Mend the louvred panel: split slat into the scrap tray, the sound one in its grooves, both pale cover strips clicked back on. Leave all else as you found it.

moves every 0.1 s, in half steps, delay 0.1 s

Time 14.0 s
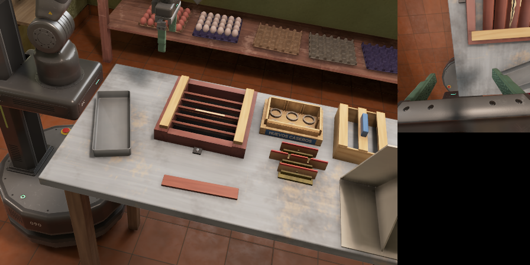C543 R491664525500600500479500402110e410571553

hold
B497495500
B490485500
B481473500
R494498496 B477467500
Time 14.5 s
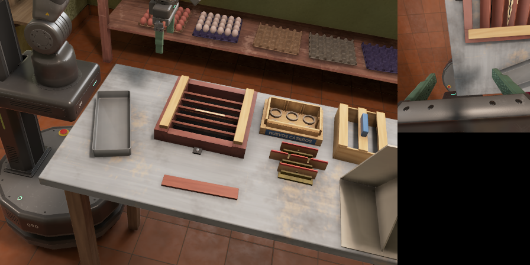C543 R486664520500600500479500402110e404571547

B479470500
B487481500
hold
hold
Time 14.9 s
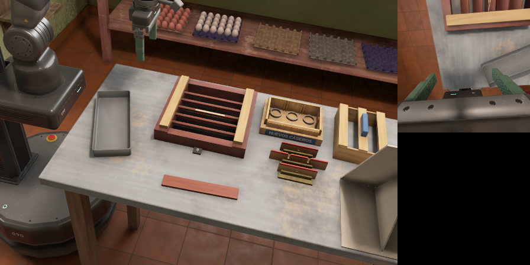C543 R477664512500600500479500402110e396571540

hold
hold
hold
hold
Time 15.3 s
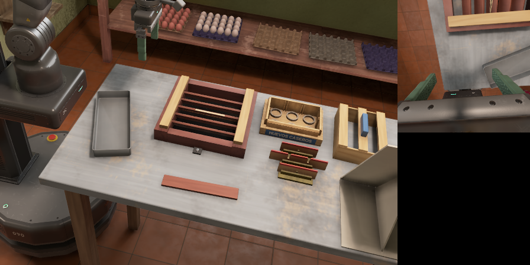C543 R478664513500600500479500402110e397571540

hold
R504500494500490500460
R512500485500480500460
R516498480500472500460
R520498477500466500500
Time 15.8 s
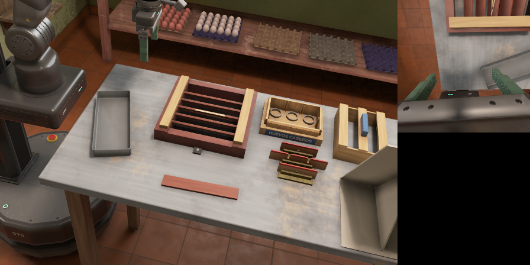C543 R480664511500600500489500401108e399571539

R520500477500464500460
R520498477500464500471
R520498477499464498500
R520498478499464498500
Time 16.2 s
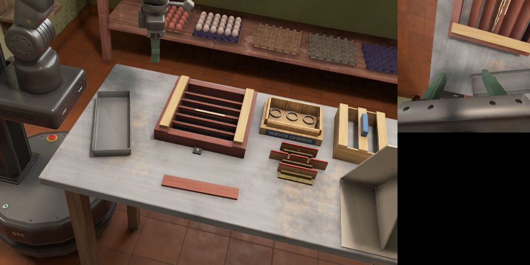C543 R484664505500600500517500402070e405572538

R518500479500464500500
R518500477500464500500
R518498477498464501500
R518498477498466501500
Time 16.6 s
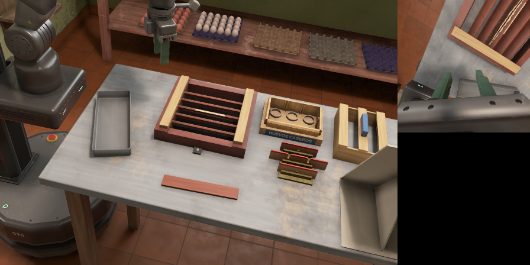C543 R489664500500600500544500410047e410574535

R518500479499466498500
R518500479499464498500
R518498479500464500500
R518498477500464500500
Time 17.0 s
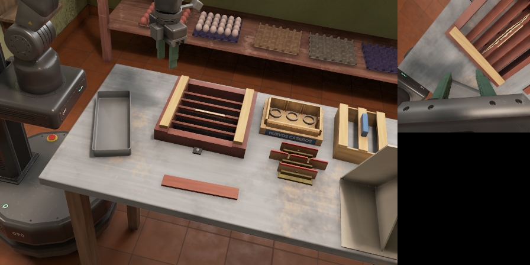C543 R493664495500600500567500426047e415575533

R518500477500464500500
R518498479500464500500
R520498478500464500500
R520498477499464498500
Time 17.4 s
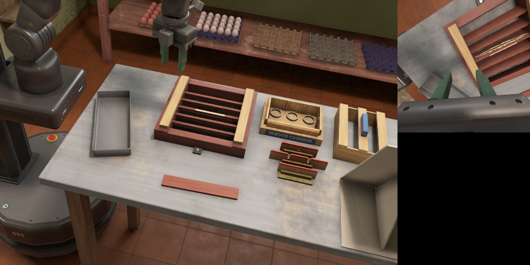C543 R498664490500600500585500447047e420577531

R518500477499466498500
R518498477500466500500
R515498482500472500500
R511498488500482500500
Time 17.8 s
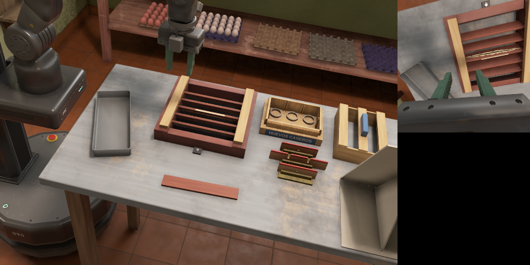C543 R502664485500600500596500472047e425579528

R503498495499490498500
hold
R498498501
hold
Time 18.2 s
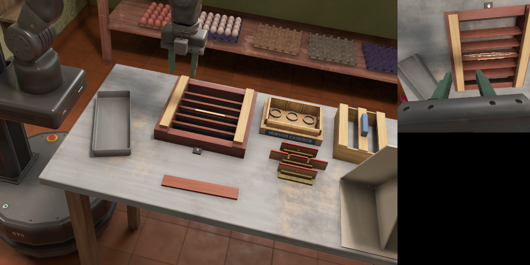C543 R503664484501600500598500478047e425580527

R498502501
R493518504
R489536506
R484558510
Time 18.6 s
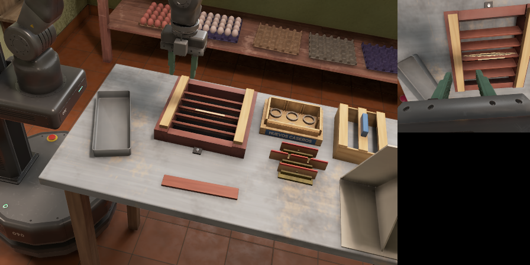C543 R502668484501600500598500478047e426580527

R480572511
R484568508
R489556506
R495544504
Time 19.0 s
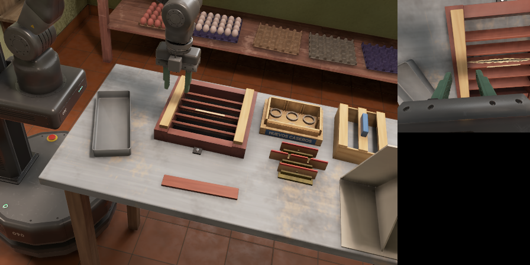C543 R500682486500600500598500478047e428581527

R496532501
R498516501
R498502501
R498498501
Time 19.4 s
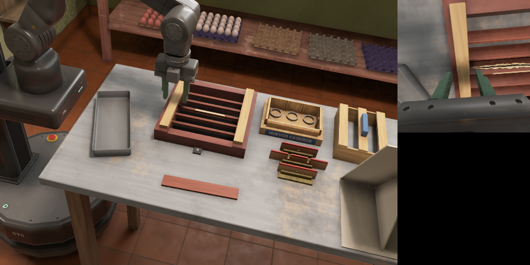C543 R499688486501600500597500478047e430582526

hold
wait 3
R497496503
hold
hold
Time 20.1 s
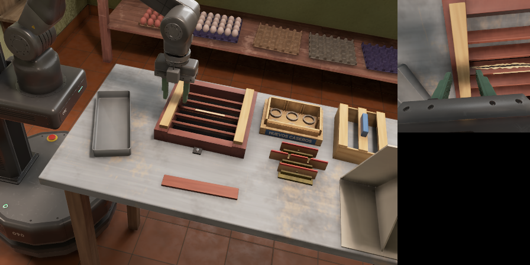C543 R499687486501600500597499478047e430582526

hold
R498506501
R499512503499502503460
R499508503499502503460
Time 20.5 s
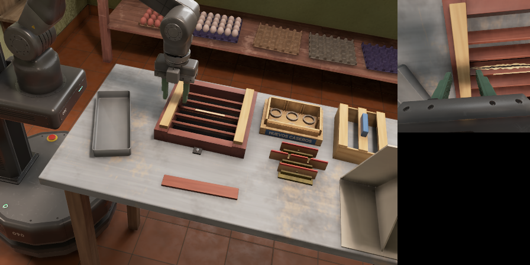C543 R499689486500600500597500477047e431582526

R499502503500500500460
hold
R498498501500500500466
hold
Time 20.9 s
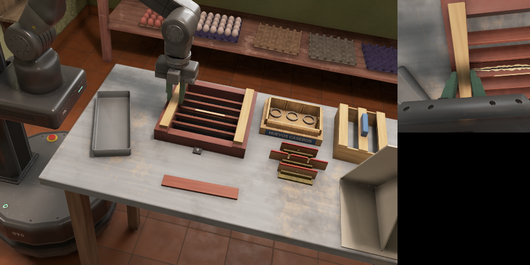C543 R499689486499600500597500477023e431583526

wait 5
R498484501
R498468501
R496464508
R498474518497500499500
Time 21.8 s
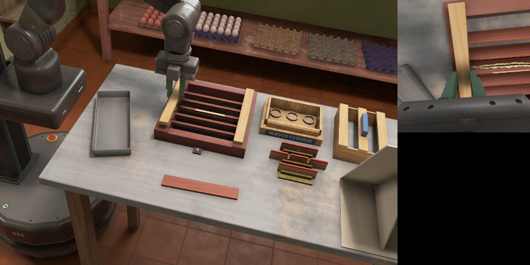C543 R499684487499600500597500477023e429581527

R498494537496500499500
R496512550494500502500
R496518544494500502500
R497516528
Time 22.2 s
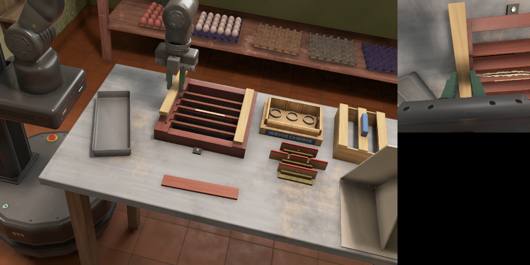C543 R499686496499600495597500477023e427580532

R496514514
R497512505
hold
R498500501500500500523
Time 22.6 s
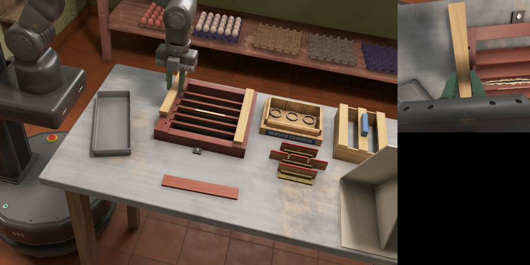C543 R499688497499600496597500477023e428580532

hold
hold
hold
hold
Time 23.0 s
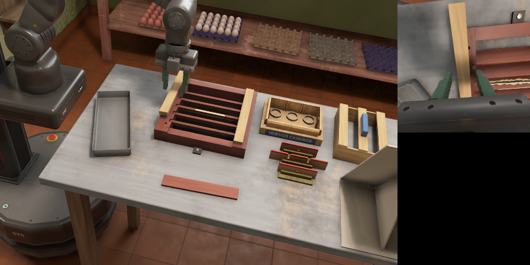C543 R498688497499600496597500477046e428580532

hold
R498478501
R504458499
R530454488
R559460474502500499500
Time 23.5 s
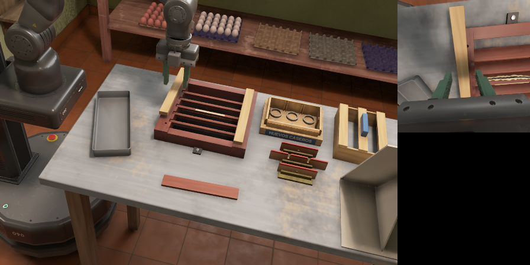C543 R503680495499600496597500477046e427580532

R580478462
R591492457502500499500
R595500457504498499500
R593500458
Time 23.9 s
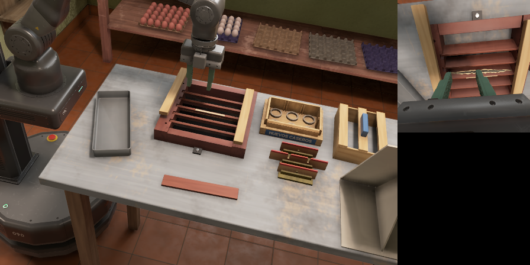C543 R524678486499600498598501478046e443589526

R593500458501500497500
R593500458
R588510460502500499500
R576522464
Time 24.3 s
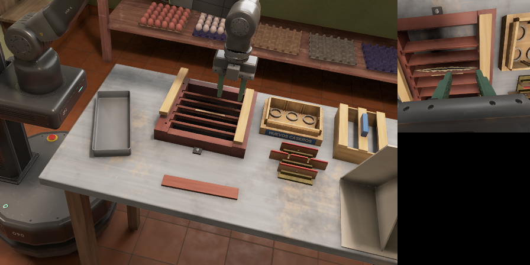C543 R544680477499600500597501478046e461606519

R547534478
R516540492
R502532499
R498524501
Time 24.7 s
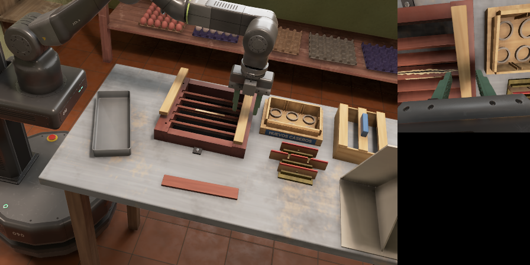C543 R548688475499600500597501478046e467615517

R499512503
hold
hold
R498498501499500498460
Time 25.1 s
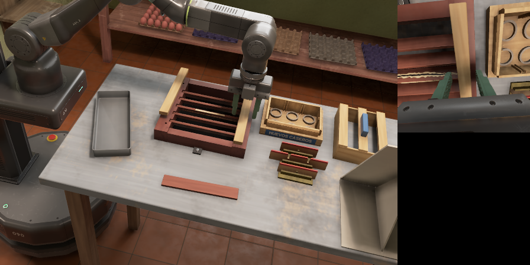C543 R549689475500600500597500478046e467615517

R498498501499500498460
R498498501500500500460
R498498501
R498498501500500500460
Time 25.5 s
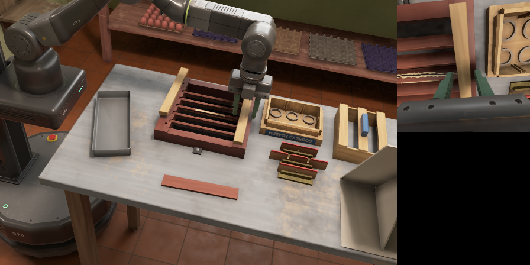C543 R549689475500600499597500478024e467615517

R496498501500500500476
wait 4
R496482501
R496468501
R501462508
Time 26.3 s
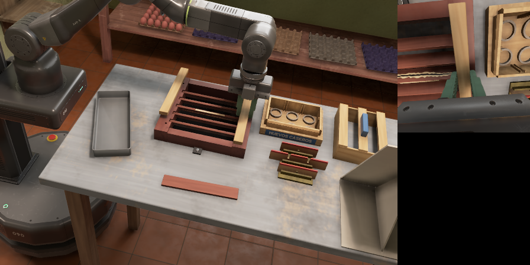C543 R549687475500600500597500478023e466614517

R508476516498500501500
R519496532496500501500
R525512542494500502500
R521518537494500502500
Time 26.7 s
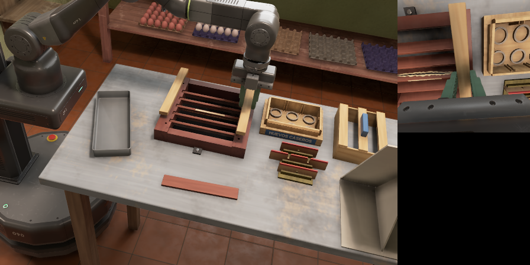C543 R552684480499600498597500478023e469616521

R513514525
R504514513
R501512504
R498506501
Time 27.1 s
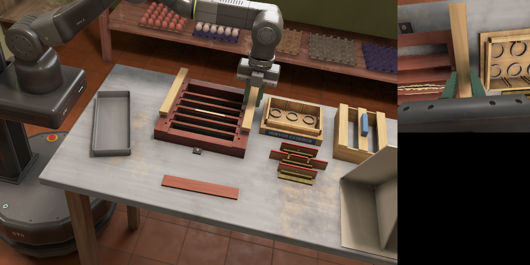C543 R554688484499600496597500478023e470617522

R498500501500500500523
hold
hold
hold
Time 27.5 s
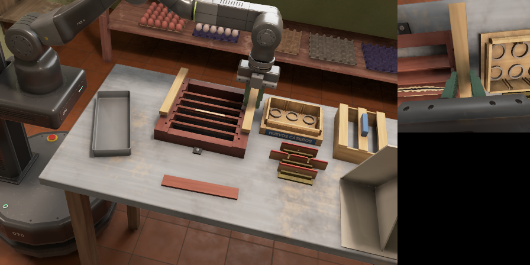C543 R554688484498600496597501478028e471618523

R498500501499500498500
hold
hold
hold
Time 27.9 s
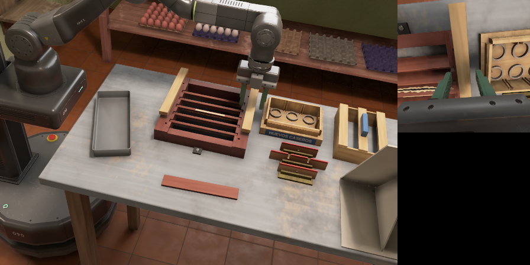C543 R554689484499600495597500478046e470617523

R498478501
R498458501501504502500
R496450501506516504500
R494458502510526505500
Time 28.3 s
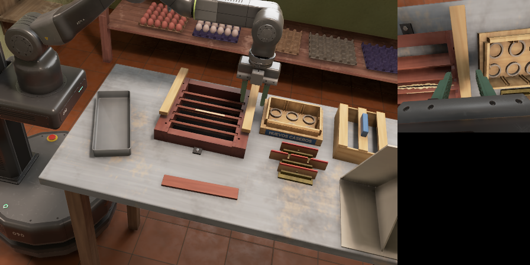C543 R554681485497600497596502472046e471618522

R490466501513532506500
R485474501515534506470
R482484496515534508500
R477490493513534508500
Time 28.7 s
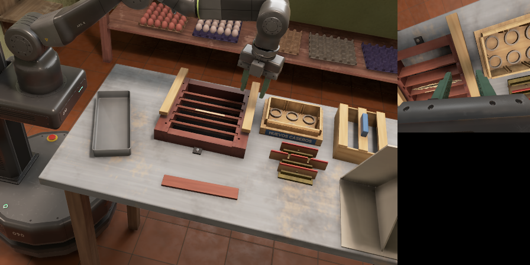C543 R552676484493599509586510450046e472621518

R472496492513534506500
R468496492513534506500
R467500490513532506500
R469502489515532506500
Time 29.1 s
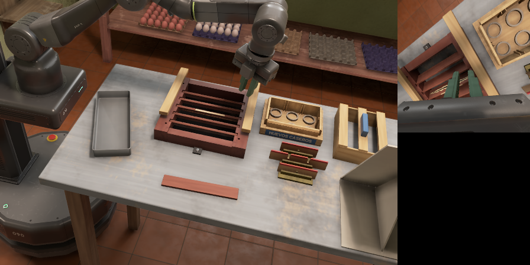C543 R546676482492598520569520431016e468617514

R469500489515534506500
R469502489513534508500
R470500491513532508500
R469500489513532506500
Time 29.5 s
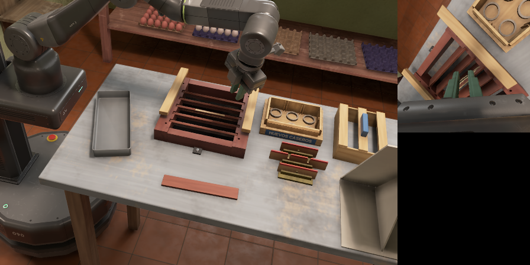C543 R540676480493595531551530419016e464614509

R469500489513534506500
R470500491513534506500
R472500491513534506500
R471500489513534508500
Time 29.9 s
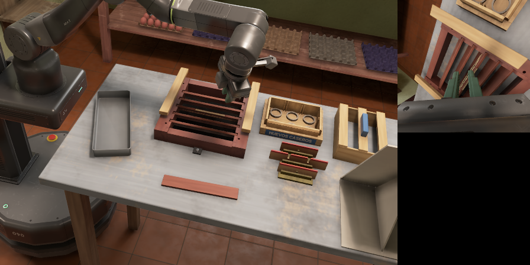C543 R533677477498591542527541413016e458609505

R471500489513532508500
R471502489513532506500
R471500489513534506500
R471502489513532506500
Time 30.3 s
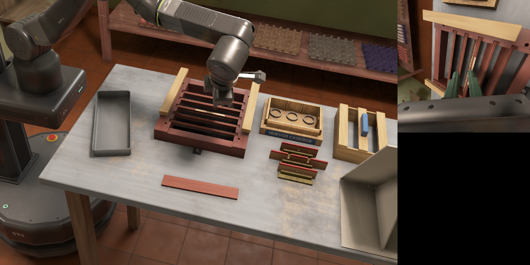C543 R527677475505586551501551414016e452605502

R475516494513530506500
R478530499510526505500
R487536504505514503500
R496532508
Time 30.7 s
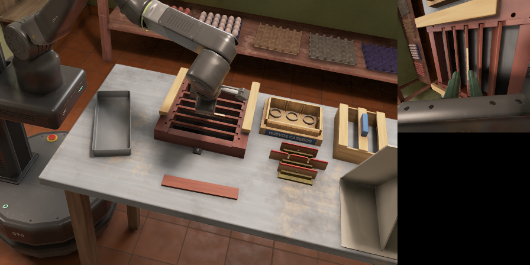C543 R522683473513582556481558420016e449603500

R500518506500500500500
R499504504
hold
hold
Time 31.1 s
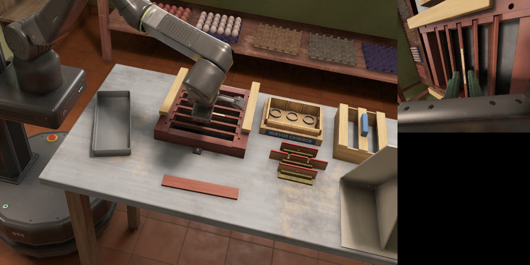C543 R522686474513582556481558421016e449604499

R501510510
R504522518
R504526520
R503522520
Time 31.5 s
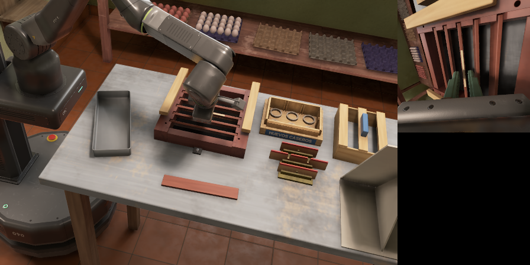C543 R523691477513582556481558421016e450605500

R502518518
R501516515
hold
R499500503
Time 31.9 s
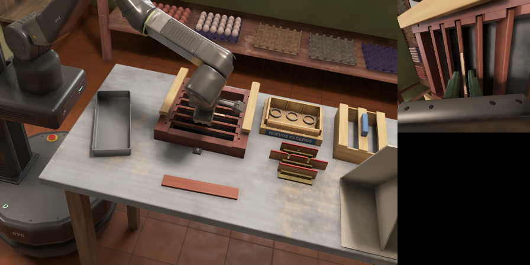C543 R524694479513582556481558421016e451605501

R498498501500500500484
hold
R499498503
hold
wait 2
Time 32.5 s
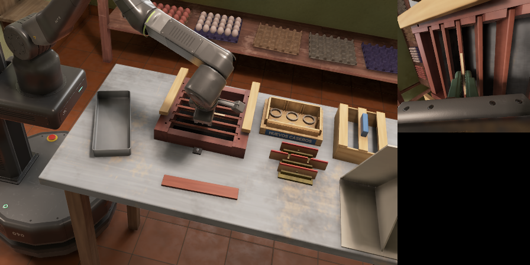C543 R524693479513582556481558421005e451605501

hold
hold
R496486493
R494472483
R493466479
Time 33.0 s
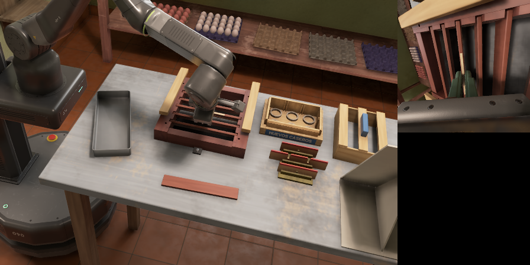C543 R523691477513582556481558421005e450604501

R492464477
R494458475
R490454472
R478446465500506500500
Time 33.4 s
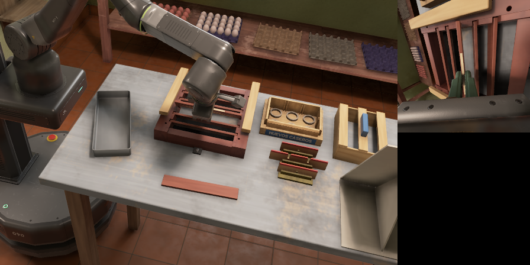C543 R522682471513582556481558421005e448604499

R465442465499512498500
R449460481501522497500
R438486498502532499500
R434498505502536499500
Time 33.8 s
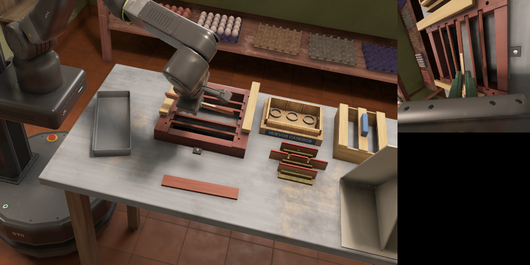C543 R510674467525581553466559427005e437595500

R435500507501536497500
R434500505501534497500
R436500505501534497500
R436500505502536499500
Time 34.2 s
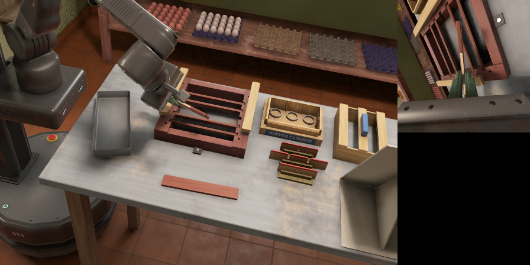C543 R496674467541579545449561439005e423584506

R436498505502536499500
R436498505500534500500
R435500503500534500500
R435500503501536497500
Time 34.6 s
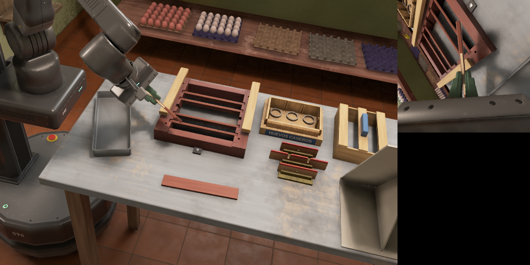C543 R483675468551579535436561454005e410577513

R435500503501536497500
R435500503502534499500
R434500503502534499500
R434500503501534497500
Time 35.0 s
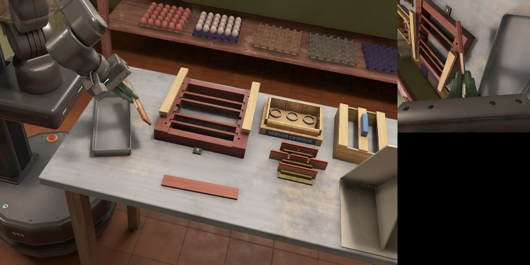C543 R467675468561577519426563477005e398573522

R435500503501534497500
R448500501500528500500
R463500502500518500500
R482502502
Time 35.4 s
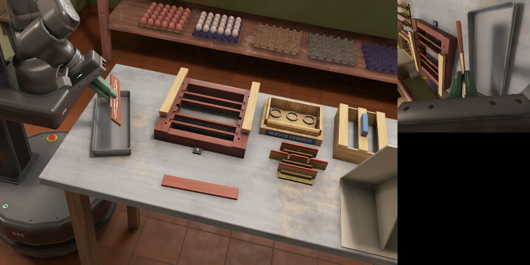C543 R456675468564576508424564491005e390571530

R494500502500502500500
hold
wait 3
R503500501
hold
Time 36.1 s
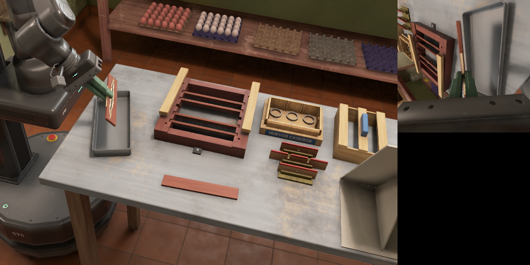C543 R456675468564577507424564491005e390571531

hold
hold
R503516501
R503536501
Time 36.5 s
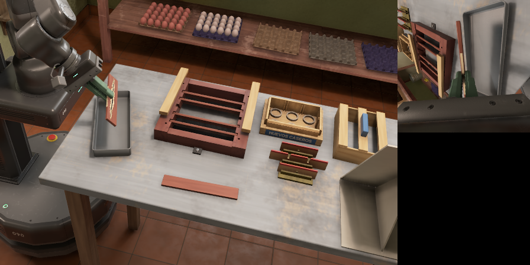C543 R457677468564577507424564491005e391571530

R503556501
R503564501
R503556501
R501540502
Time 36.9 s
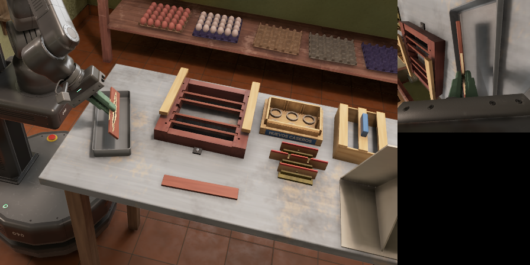C543 R457689468564577508424564491005e396573521

R498526501500502500500
R498518501500502500515
R499510503
hold
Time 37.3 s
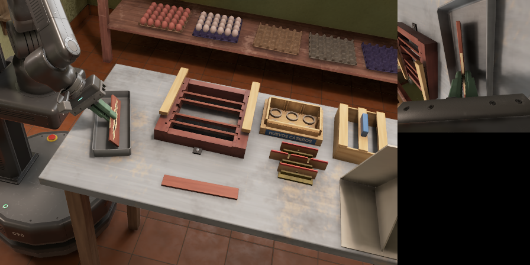C543 R457694468564576507424565492005e398574517

hold
hold
hold
hold
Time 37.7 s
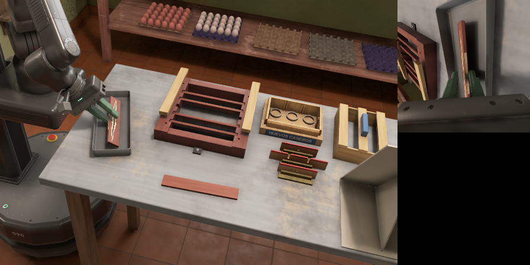C543 R457694468564576507424564492020e398574517

hold
R496478499
R489456499501498502500
R488436502497492503500
R494428500492482507536
